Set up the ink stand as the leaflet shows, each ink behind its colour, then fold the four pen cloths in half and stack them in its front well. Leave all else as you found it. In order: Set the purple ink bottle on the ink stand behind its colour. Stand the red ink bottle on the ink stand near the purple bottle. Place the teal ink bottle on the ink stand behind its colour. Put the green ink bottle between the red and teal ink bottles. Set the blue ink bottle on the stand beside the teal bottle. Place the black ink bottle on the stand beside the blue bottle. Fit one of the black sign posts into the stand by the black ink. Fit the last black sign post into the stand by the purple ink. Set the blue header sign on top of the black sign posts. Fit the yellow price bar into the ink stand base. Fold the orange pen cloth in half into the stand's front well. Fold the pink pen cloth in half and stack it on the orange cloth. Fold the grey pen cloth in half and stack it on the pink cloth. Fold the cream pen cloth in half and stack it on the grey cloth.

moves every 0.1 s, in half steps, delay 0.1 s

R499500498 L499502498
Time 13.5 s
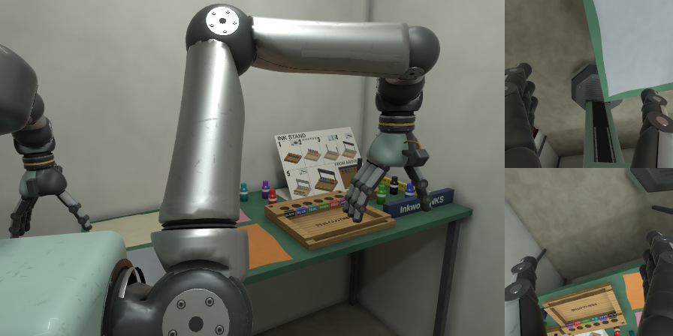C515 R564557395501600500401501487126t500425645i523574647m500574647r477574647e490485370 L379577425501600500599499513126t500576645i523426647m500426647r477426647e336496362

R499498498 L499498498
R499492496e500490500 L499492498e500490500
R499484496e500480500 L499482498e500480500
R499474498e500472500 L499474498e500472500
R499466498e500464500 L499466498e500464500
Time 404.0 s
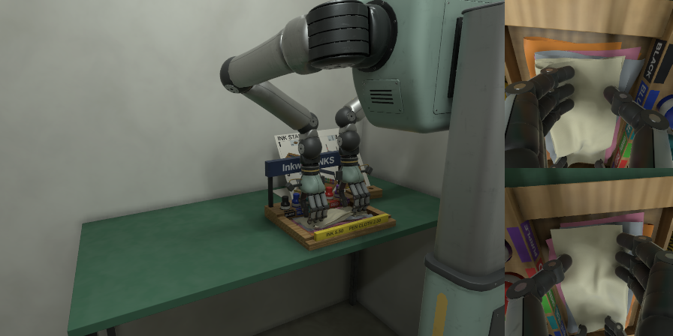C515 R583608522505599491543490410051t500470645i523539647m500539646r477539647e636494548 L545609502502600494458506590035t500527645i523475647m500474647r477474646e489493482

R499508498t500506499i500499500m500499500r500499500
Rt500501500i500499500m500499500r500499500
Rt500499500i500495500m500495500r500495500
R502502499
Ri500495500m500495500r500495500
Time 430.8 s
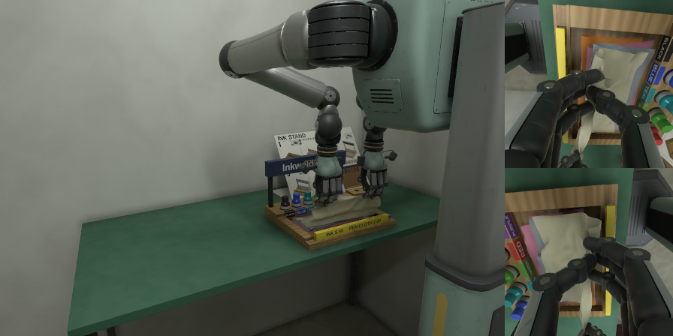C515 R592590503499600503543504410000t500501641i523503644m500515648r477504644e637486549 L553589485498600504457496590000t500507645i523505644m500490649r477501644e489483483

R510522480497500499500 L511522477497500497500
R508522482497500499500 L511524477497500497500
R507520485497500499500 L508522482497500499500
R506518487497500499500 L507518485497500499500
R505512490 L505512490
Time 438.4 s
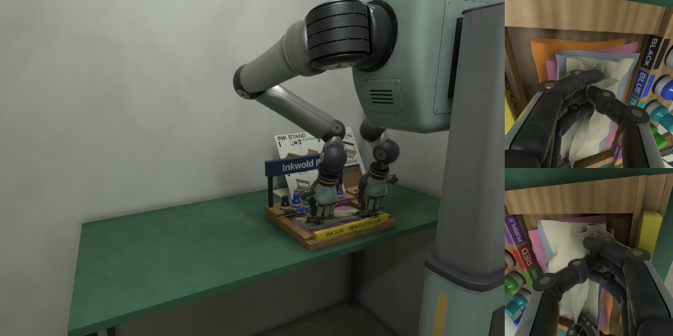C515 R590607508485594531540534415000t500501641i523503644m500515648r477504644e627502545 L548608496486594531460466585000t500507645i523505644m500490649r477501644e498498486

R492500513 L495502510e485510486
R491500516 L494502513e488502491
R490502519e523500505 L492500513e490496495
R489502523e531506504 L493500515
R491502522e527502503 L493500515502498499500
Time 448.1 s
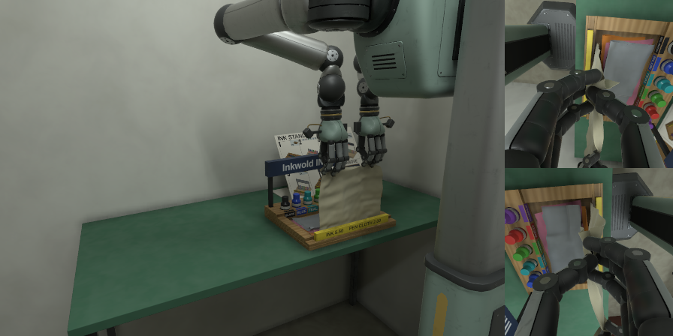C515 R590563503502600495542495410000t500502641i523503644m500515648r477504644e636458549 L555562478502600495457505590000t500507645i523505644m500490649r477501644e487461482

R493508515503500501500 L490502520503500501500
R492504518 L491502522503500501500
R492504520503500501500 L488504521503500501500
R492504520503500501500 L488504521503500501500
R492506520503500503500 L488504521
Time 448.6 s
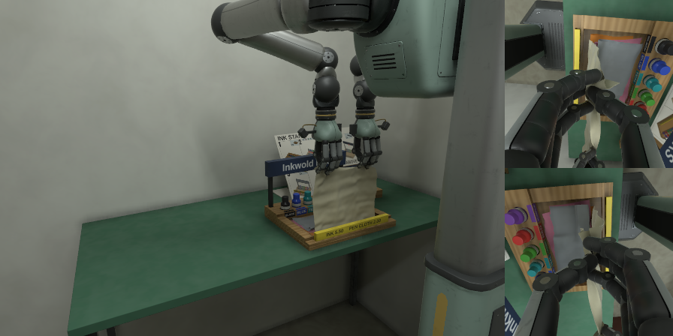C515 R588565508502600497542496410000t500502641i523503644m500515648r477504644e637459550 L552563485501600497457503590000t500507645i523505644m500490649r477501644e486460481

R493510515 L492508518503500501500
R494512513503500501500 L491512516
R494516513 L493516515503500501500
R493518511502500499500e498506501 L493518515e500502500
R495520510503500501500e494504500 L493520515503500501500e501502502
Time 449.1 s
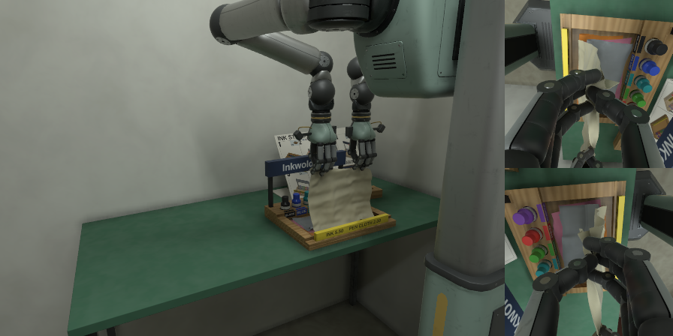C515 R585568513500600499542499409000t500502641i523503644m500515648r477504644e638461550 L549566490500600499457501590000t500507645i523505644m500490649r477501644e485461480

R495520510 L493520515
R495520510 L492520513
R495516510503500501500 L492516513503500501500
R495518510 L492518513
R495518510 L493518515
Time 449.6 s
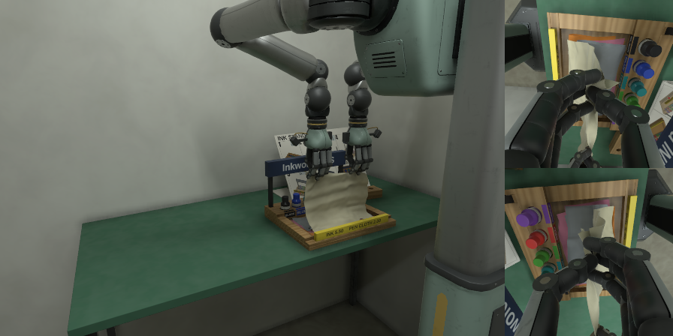C515 R584573517500600500542501409000t500502641i523503644m500515648r477504644e637463550 L547571495499600500457500590000t500507645i523505644m500490649r477501644e485463480

R497516510 L494514513502500499500
R496514508503500501500 L495512510
R497510503 L498510505
R498508501 L499508503
R500504500 L500504500503500501500
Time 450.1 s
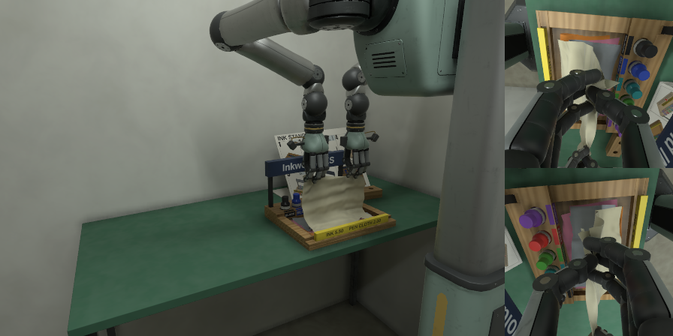C515 R583577519499600502543502410000t500502641i523503644m500515648r477504644e636465549 L545574498500600501457499590000t500507645i523505644m500490649r477501644e484465480

L500502500
L499500498500500500500
hold
hold
L502502499
hold
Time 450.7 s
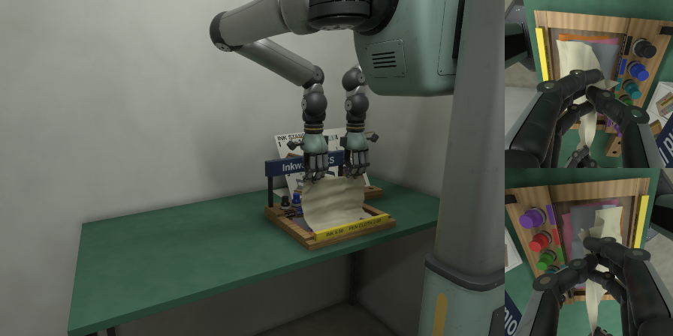C515 R583577519499600502542502409000t500502641i523503644m500515648r477504644e636466549 L545574498500600502457498590000t500507645i523505644m500490649r477501644e484465479

R501504502 L500504500
R498508505 L497508503
R496514508502500499500 L494514508503500501500
R495518510503500501500 L493516511
R492520513503500501500 L494520513503500501500
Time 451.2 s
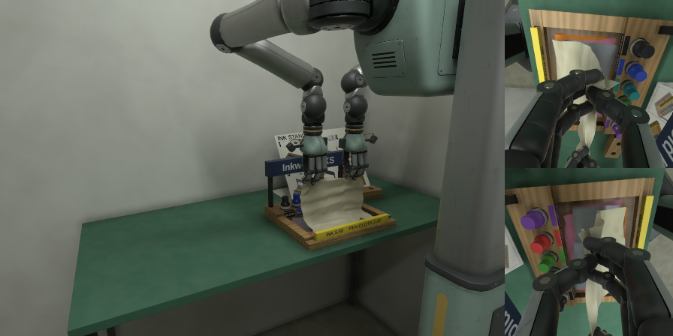C515 R582579521499600502543502410000t500502641i523503644m500515648r477504644e636466549 L544576500499600502457497590000t500507645i523505644m500490649r477501644e485466480

R493522515503500501500 L493522517503500501500
R493524515503500503500 L493522517503500501500
R493524515505500502500 L492522518505500502500
R493522517 L492522518
R493522515503500501500 L493522515503500501500
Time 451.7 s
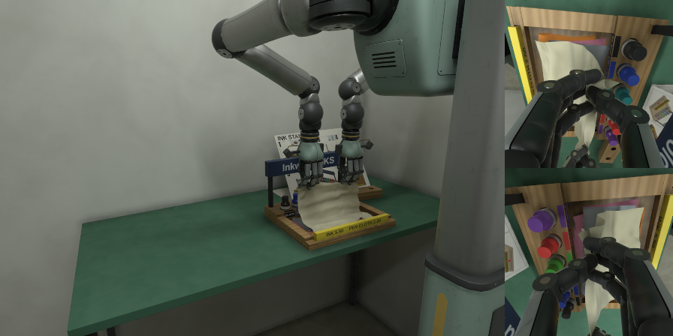C515 R580585526498600505543506410000t500502641i523503644m500515648r477504644e635470549 L542582505498600505457494590000t500507645i523505644m500490649r477501644e485470480

R493522515503500503500 L493522515503500501500
R491522516 L492522518504500501500
R493522515504500501500 L492522518504500501500
R492524513504500501500 L491522516503500503500
R492520513503500501500 L494520513e509504507
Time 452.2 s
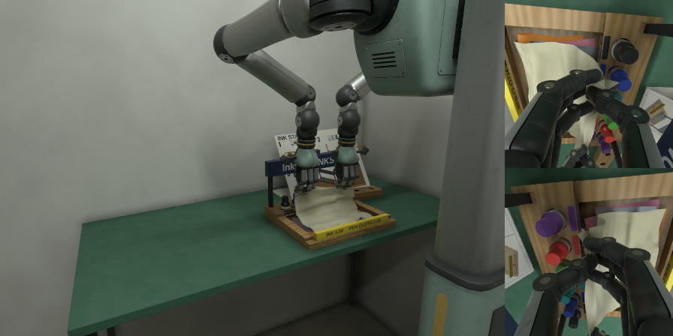C515 R577591531497600508542509410000t500502641i523503644m500515648r477503644e634474548 L539588510497600508457492590000t500507645i523505644m500490649r477501644e486473480

R496516512503500501500 L495516510503500501500e506502504
R498512507 L496510508
R499508503 L498508505
R498504501
hold
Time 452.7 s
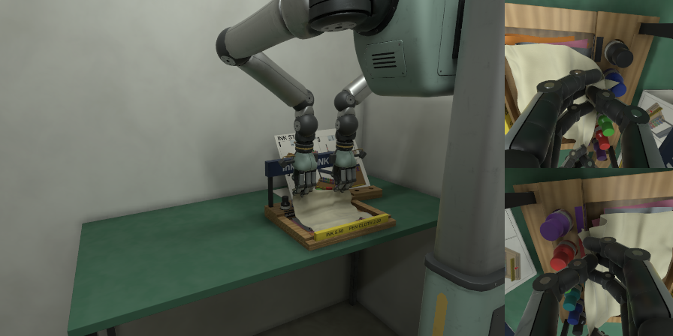C515 R576594533496599509542510410000t500502641i523503644m500515648r477503644e633476548 L538591513496600509457490590000t500507645i523505644m500490649r477501644e488474481

hold
hold
R503504497503500501500 L501504497503500501500
R502506495 L501508497
R504506492503500503500 L502514495504500501500
R504508492506500504500e500500500 L502518495507500502500
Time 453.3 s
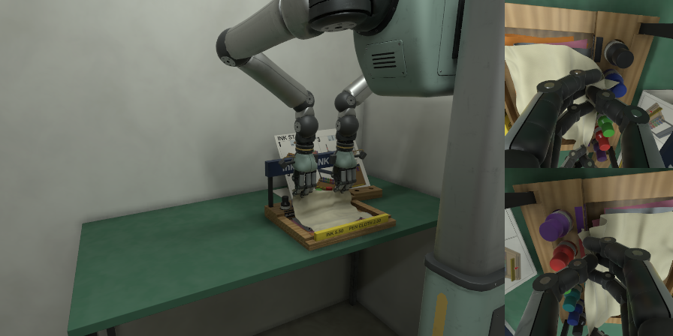C515 R576594533495599510542511410000t500502641i523503644m500515648r477503644e633477548 L538592513495599510458489590000t500507645i523505644m500490649r477501644e488475481

R507510489506500504500 L505518490508500504500
R505510485508500504500 L507514485508500504500
R509510484508500504500 L508514482508500504500
R507508483508500504500e509520497 L508514480508500504500
R507510483508500504500e513528495 L510514480508500504500
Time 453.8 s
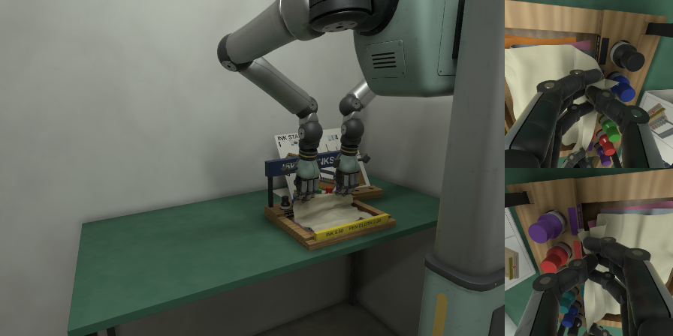C515 R577597531492598516542518411000t500502641i523503644m500515648r477503644e633478547 L539596511492598516458482589000t500507645i523505644m500490649r477501644e489479481

R510514480507500502500e511528496 L510514480508500504500
R510514481505500502500 L510514480507500502500
R508514482506500504500 L510516480507500502500e499524492
R507514483506500504500 L508514482505500502500e498530488
R505510485505500502500 L506512487503500503500e499526490
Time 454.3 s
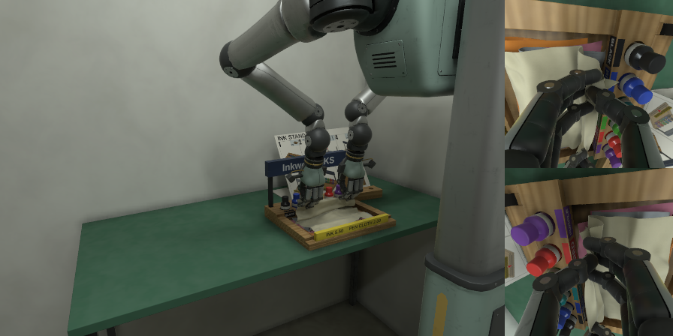C515 R580600526489597522541525412000t500502641i523503644m500515648r477503644e636485546 L542599506490597523459475587000t500507645i523505644m500490649r477501644e490484480

R505508490 L503510490503500503500
R504508492503500501500 L503508490503500501500
R502504495
hold
hold
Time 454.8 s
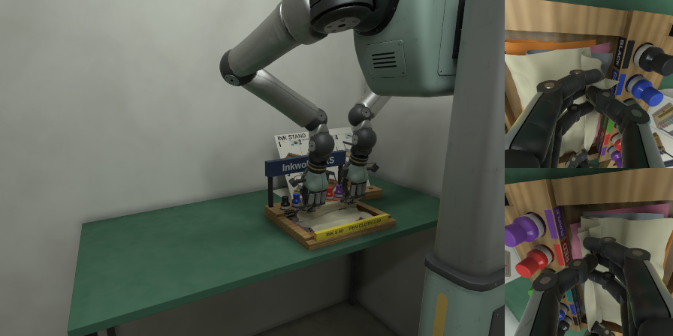C515 R581602524488596525541528413000t500502641i523503644m500515648r477503644e635487546 L543601503488596525459472587000t500507645i523505644m500490649r477501644e490488478

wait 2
R501502497499500498500 L502502495
R502504495 L504504492
R505506490497500499500 L506506487497500499500
R506506487 L507506485
R507508485497500499500 L510508480497500499500
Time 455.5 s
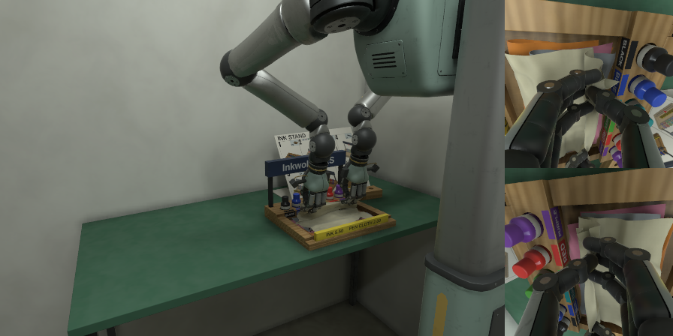C515 R581602523489596524541527413000t500502641i523503644m500515648r477503644e635487545 L543602502489596524459473587000t500507645i523505644m500490649r477501644e490489478

R507508483495500498500 L511510477495500498500
R507508483495500498500 L511510477495500498500
R507508485497500497500 L510508480496500499500
R507508485497500497500 L508508480497500499500
R506506487 L507506485497500499500
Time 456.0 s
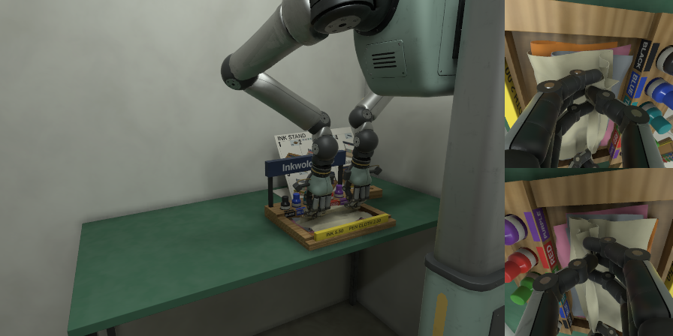C515 R583604519491597521542523412000t500502641i523503644m500515648r477503644e635489545 L546604497490597521459477588000t500507645i523505644m500490649r477501644e491491478

R505506490497500499500 L506504487497500499500
L506504492
R501502497 L502504495
hold
hold
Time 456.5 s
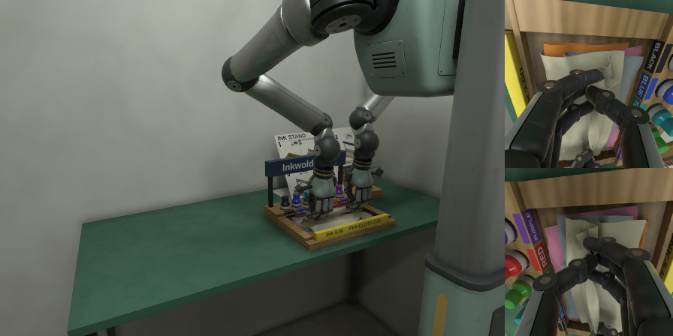C515 R584605517492598519542521411000t500502641i523503644m500515648r477503644e635490544 L547605494491598519458479588000t500507645i523505644m500490649r477501644e491492478

R501502497497500499500t500502499i500503501m500490497r500502501 L499500498497500499500t500490494i500497500m500511495r500498500
R501502497495500498500t500486503i500515503m500503499r500514503 L499500498494500496500t500506499i500482503m500496498r500484503
R500500500490500497500t500470504i500528503m500516499r500526503 L500502500490500495500t500524501i500468504m500480499r500469503
R501500497487498494500t500465504m500519499 L502502499487500494500t500530501i500465503m500475499r500466502
R501500497485498493500t500469502i500522500m500519499r500522500 L502502499485500493500t500528501m500476499
R501502497482500492500r500513500 L499502498482500492500t500517500i500484500m500487499
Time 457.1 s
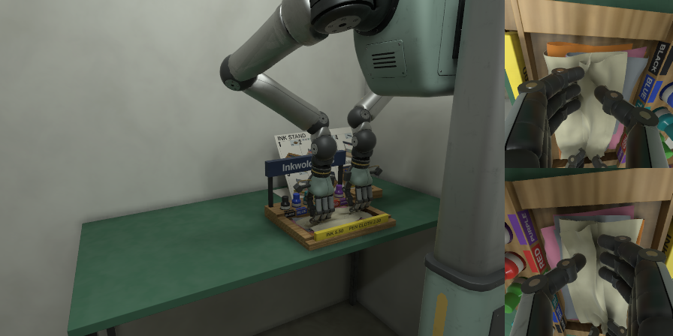C515 R584605517495599512543513411025t500482645i523524647m500525647r477523647e635489545 L547605494494599512458487590026t500521645i523480647m500477648r477478647e490491477

R501502497482500492500i500507500m500506500 L499502498482500492500i500492499
R501502497482500492500 L500502500482500492500
R499500498485500493500 L501502497483500493500
R499500498487500494500 L499502498487500494500
R501502497492500496500 L500500500492500496500
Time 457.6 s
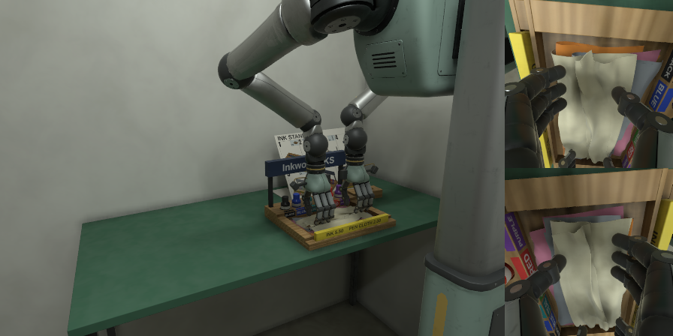C515 R584605516502600496543495410056t500463645i523536647m500536647r477535647e635488545 L547605493502600495457505590055t500538645i523464646m500464647r477465647e489490477

R501502497495500498500 L501500497495500498500
hold
hold
hold
R501502497497500499500 L500502500497500499500
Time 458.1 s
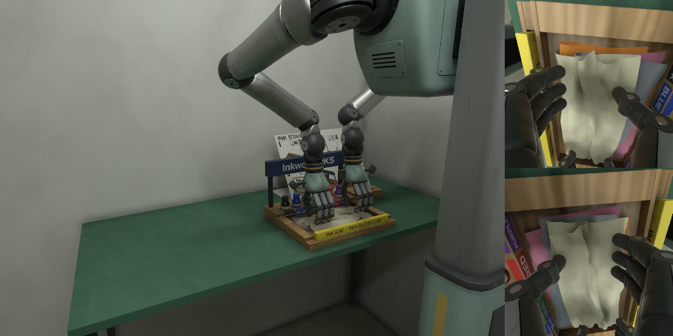C515 R584605516504599491543490410056t500462645i523536647m500536647r477535647e635488545 L547605493505599491457510590056t500538645i523464646m500464647r477464647e489490477

R500504500495500498500 L500502500495500498500
R499504503494500496500 L500504500493500498500
R498504501492500496500 L500504500492500496500
R498504501490500495500 L500504500492500496500
R500504500489500493500 L501504497490500495500
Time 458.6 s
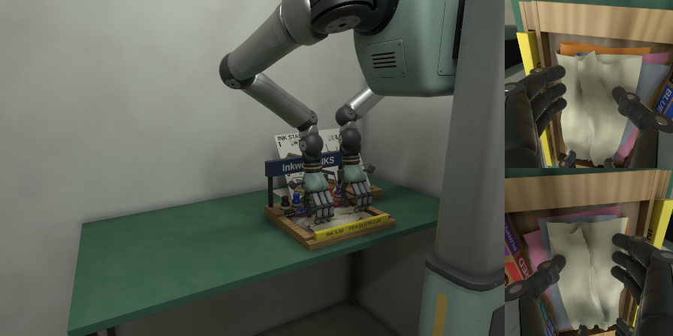C515 R584605516507599486543485411056t500462645i523536647m500536647r477535647e633488545 L547605494507599486458516589056t500538645i523464646m500464647r477464647e489490477

R505502490492500496500 L506502492490500497500
R511502477495500498500e500498500 L509502484493500498500
R518500466e504498501 L512500474
R517498464e509502501 L514500467
R516500467e509504501 L513500470
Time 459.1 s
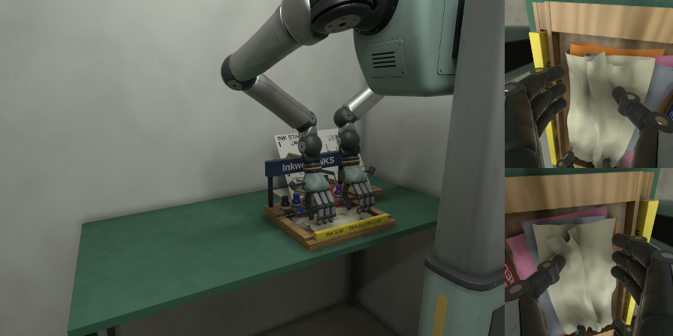C515 R586606512510597479542477412056t500462645i523536647m500536647r477535647e633489544 L549605491509597479458523588056t500538645i523464646m500464647r477464647e490491478

R512500474e506504500 L510500475
R510500481e504500501 L508500482
R506500487 L506502487
hold
R501502497
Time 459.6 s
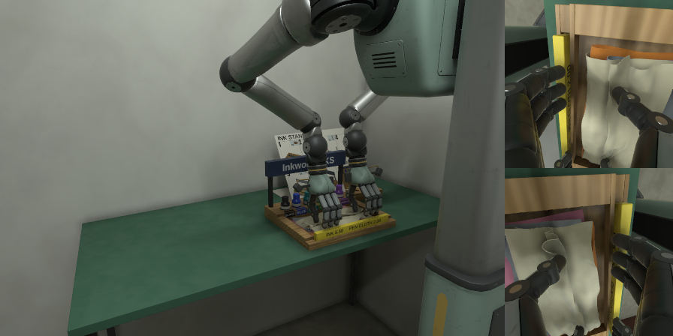C515 R589605506510597480542477412056t500462645i523536647m500536647r477535647e634490544 L552605485509597479458523588056t500538645i523464646m500464647r477464647e490492476

R501502497
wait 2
R501502497498502501500 L499502498499500498500
R501500497496502499500 L499502498497500497500
R503500497495500498500 L501502497495500498500
R502500495492500496500 L503504497494500496500
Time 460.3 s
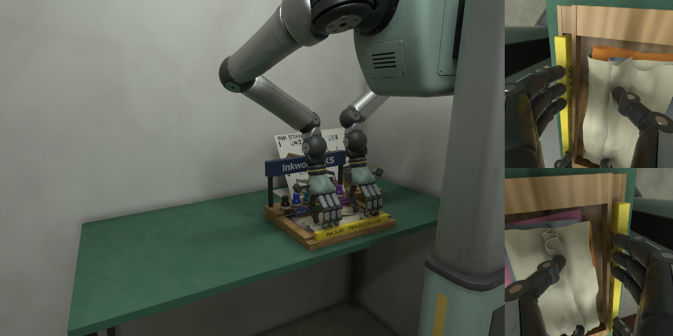C515 R589605505510597478541476412056t500462645i523536647m500536647r477535647e635490545 L551605484510597478458524588056t500538645i523464646m500464647r477464647e489492476

R507502485 L506504492494502496500
R510500475497500499500 L505504485495502498500
R513500472 L508502480497500499500e501498502
R511500477 L510500480
R508500482 L507500483
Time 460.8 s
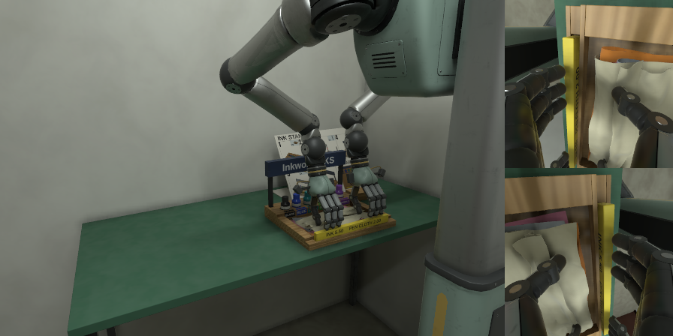C515 R591605501512596474541471413056t500462645i523536647m500536647r477535647e635491544 L553606482513596473460529587056t500538645i523464646m500464647r477464647e490493476

R506502487 L504500488
R504502492
L501502497
L501502497
hold
hold
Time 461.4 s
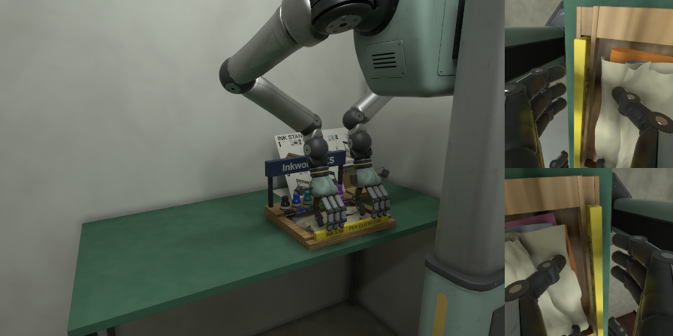C515 R592605498512596474541471413056t500462645i523536647m500536647r477535647e636492544 L554605479513596474460529587056t500538645i523464646m500464647r477464647e489493476

R499496498 L502494499
R500488500 L500486500503500501500
R498480501503500501500 L501480502503500503500
R498476501 L501476502503500503500
R498480501503500501500 L501480502503500501500
R498488501503500501500 L500488500503500501500
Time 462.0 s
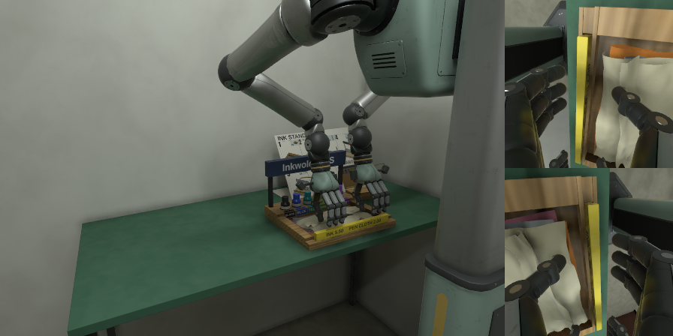C515 R592601499512596475541472413056t500462645i523536647m500536647r477535647e637489545 L554601480511596476459527587056t500538645i523464646m500464647r477464647e489491476

R499494498 L500494500
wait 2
R502502499
Rt500502500i500498500m500498500r500498500 Lt500498500i500502500m500502500r500502500
R499502503t500505500i500495500m500495500r500495500 L499502503t500494500i500505500m500505500r500505500
R496502508t500509500i500491500m500491500r500491500 L496502508t500491500i500508500m500509500r500509500
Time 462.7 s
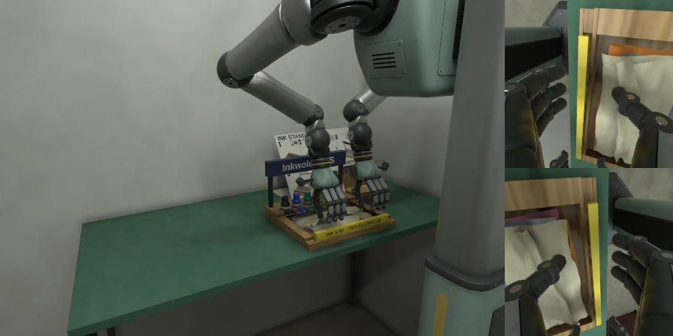C515 R592599499511596476541474413056t500462645i523536647m500536647r477535647e637488546 L554599480511597476459526587055t500538645i523464646m500464647r477465647e488490476

R492502513503500501500t500511500i500489500m500489500r500489500 L495500515503500501500t500489500i500511500m500511500r500511500
R490502520t500512500i500488500m500488500r500488500 L492500520t500488500i500512500m500512500r500512500
R487500524503498501500t500512500i500488500m500488500r500488500 L489502523503498501500t500487500i500512500m500512500r500512500
R484500527504498501500t500512500i500488500m500488500r500488500 L488502526t500487500i500512500m500512500r500512500
R485502529t500512500i500494500m500492500r500495500 L489502527503500501500t500493499i500505500m500504500r500504500
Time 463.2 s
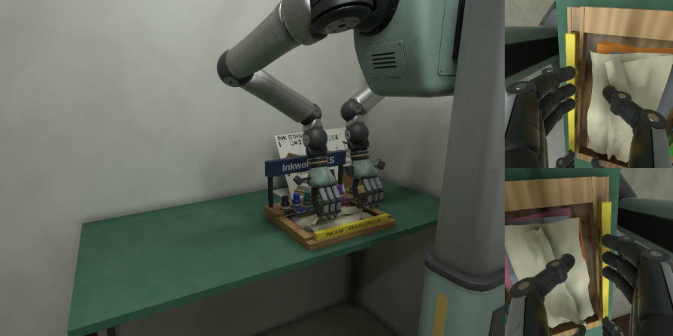C515 R590599504510597477541475413030t500475645i523522647m500522647r477522647e636487546 L552599485510597478458524588029t500525645i523478647m500478647r477478647e488488477

R487502528503500501500t500505500i500494500m500494500r500494500 L487502528t500494498i500503499m500503499r500503499
R487502528t500505500i500496500m500495500r500496500e492486503 L489502527503500501500t500498500i500501500m500502500r500502500
R487502528503500501500t500503499i500497499m500497499r500496499 L489502527504500501500t500496500i500504500m500505500r500505500
R486506526505500502500t500502500i500498500m500498500r500498500 L487504528
R484508527t500503499i500498499m500498499r500498499 L486506526503500501500t500499500i500501500m500501500r500501500
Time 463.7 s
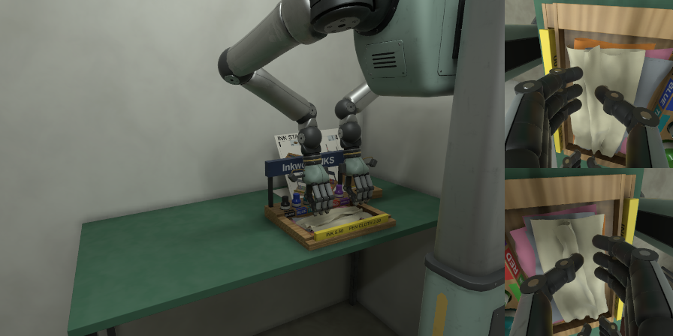C515 R585599512510597480542477412010t500485645i523513647m500512647r477513647e634484546 L548599493510598480458522588013t500516645i523484646m500485647r477485647e489487478

R486510526503500501500t500508497i500495499m500495499r500496499 L488510526503500503500t500494498i500503499m500503499r500503499
R488514526t500501500i500499500m500499500r500499500 L490514525t500499500i500501500m500501500r500501500
R490516520503500501500m500501500 L490514520t500497499m500502499r500502499
R493512515r500502501 L493512515502500499500t500493497i500504499m500504498r500505498
R495508510 L495508510503500501500t500501501i500501500m500499500r500499500
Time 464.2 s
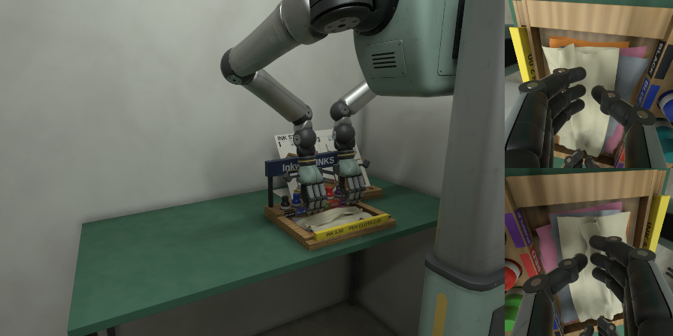C515 R581602520509598482542480411003t500489644i523510646m500510646r477510646e631485545 L545602501509598482458520588006t500512644i523488646m500489646r477489646e490487479

R496508508i500501500 L496506506m500499501r500499501
L499504503i500499501
hold
hold
hold
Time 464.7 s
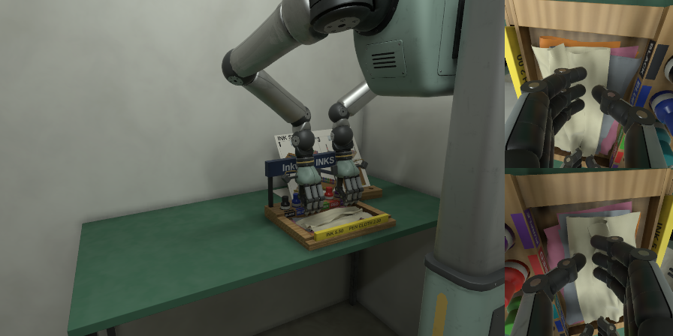C515 R581603522508598483542481411006t500488645i523511646m500512646r477511647e630486545 L544603503508598483458519589007t500513645i523488647m500488647r477489647e491488480

R500506500 L499506498
R500510500 L499512498
R500516500 L501518497
R500520500 L502520495
R498520501 L502520495e507506502
R499520503 L501520497e507504502
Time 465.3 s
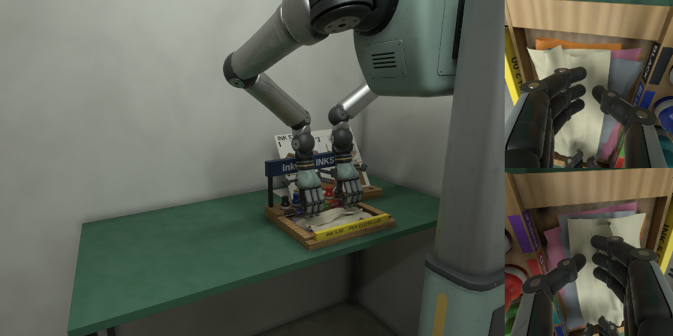C515 R580606522509598482542480411006t500487645i523511646m500512646r477511647e630488544 L544606502508598483458519589007t500513645i523488647m500488647r477489647e492490479

R500516500 L499518498
R500512500 L501512497
L501506497
hold
hold
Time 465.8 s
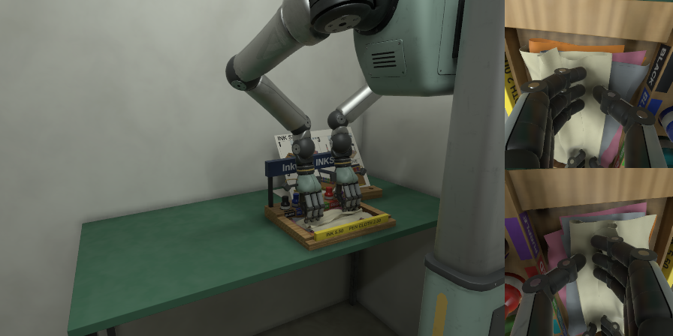C515 R580609523509598482542480411006t500487645i523511646m500512646r477511647e629490543 L544610502508598483458519589007t500513645i523488647m500488647r477489647e494491480

hold
R501504497 L502504499
R501508497 L502506499
R501508497 L501508497
R501508497 L499508498
R501508497 L501508497
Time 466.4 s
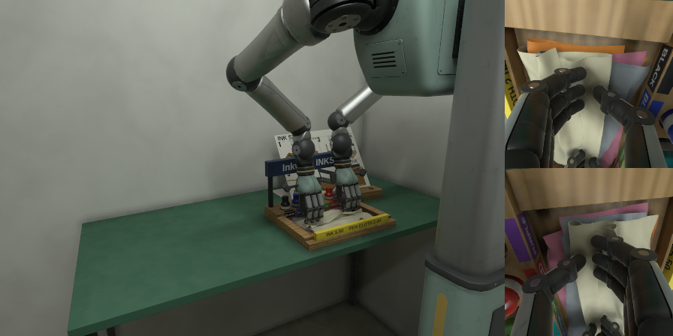C515 R580610523508598483542481411006t500488645i523511646m500512646r477511647e628490543 L544611502508598483458519589007t500513645i523488647m500488647r477489647e494492480

L501506497
Rt500499501
Rt500498501
hold
Lt500502501
Rt500497501 L501502497
hold
Rt500497502 Lt500502501
Rt500497502
Lt500502501
Rt500496502 Lt500503501
hold
Ri500504499m500504499r500504499
Ri500508502m500508502r500507501
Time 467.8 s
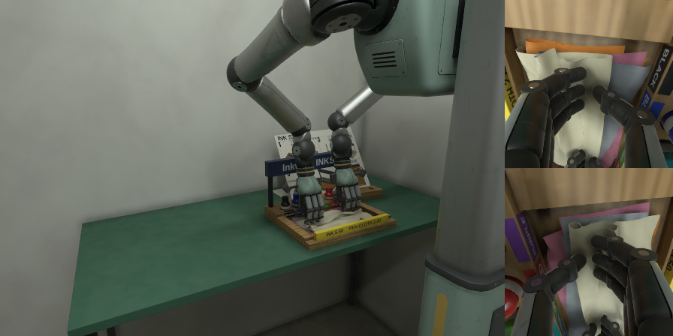C515 R580611523508598483542481411006t500488645i523511646m500512646r477512647e628491543 L544611502508598483458519589007t500513645i523488647m500488647r477489647e494492480

Ri500508502m500508502r500508502 L499504498
Ri500509502m500509502r500509502
Ri500508501m500508501r500508501
Ri500507501m500507501r500507501
Ri500507501m500507501r500507501
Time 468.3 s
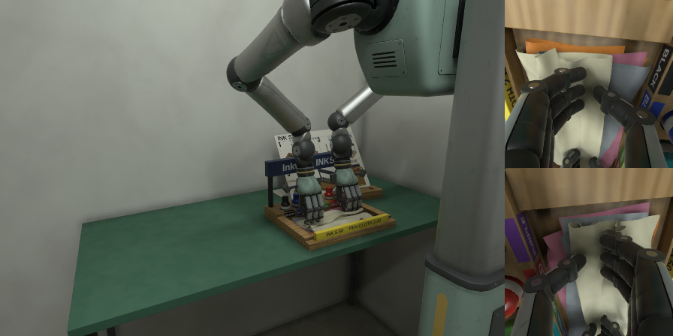C515 R580611523508598483542481411018t500488645i523523648m500523648r477522648e628491543 L544611502508598483458519589007t500513645i523488647m500488647r477489647e494492480

Ri500507500m500507500r500507500
Ri500507500m500507500r500506500
Ri500506500m500507500r500506500 Lt500503501
Ri500507500m500507500r500507500
Ri500507500m500507500r500507500
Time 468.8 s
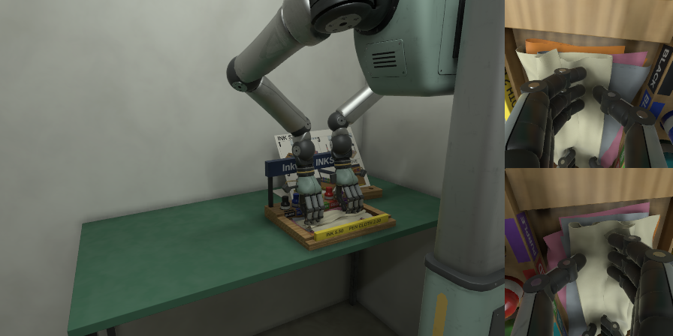C515 R580611523508598483542481411027t500488645i523532649m500532649r477531649e628491543 L544611502508598483458519589007t500513645i523488647m500488647r477489647e494492480

Ri500507500m500507500r500507500
Ri500507499m500507499r500507499
Ri500506499m500506499r500506499
Ri500506499m500506499r500506499
Ri500507499m500507499r500507499 Li500496499m500496499r500496499
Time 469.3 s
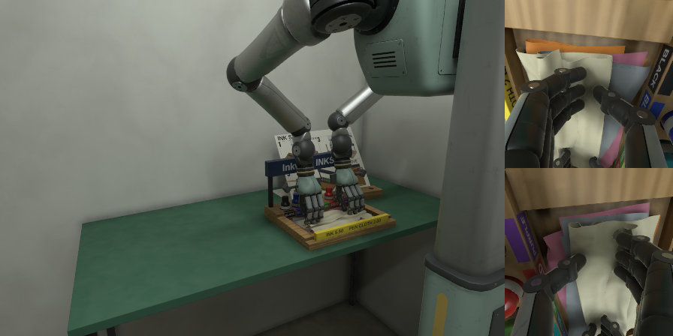C515 R580611523508598483542481411036t500488645i523541648m500541648r477540648e628491543 L544611502508598483458519589007t500513645i523488647m500488647r477489647e494492480

Ri500507499m500507499r500507499 Li500496500m500496500
Ri500507499m500507499r500507499 Li500492502m500492502r500493502
Rr500506499 Li500491503m500491503r500491503
Li500491502m500492502r500491502
Li500493501m500493501r500493501
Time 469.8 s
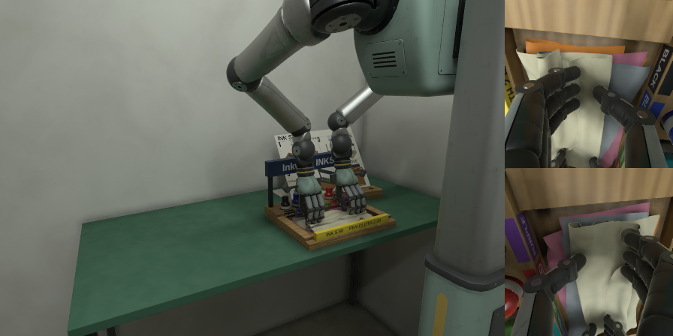C515 R580611523508598483542481411045t500488645i523549647m500550647r477549647e628491543 L544611502508598483458519589015t500513645i523480648m500480648r477481648e494492480

Ri500501500 Li500494500m500494500r500494500
Li500494500m500494500r500493500
Li500494500m500494500r500493500
Li500493500m500494500r500493500
Li500493500m500494500r500493500
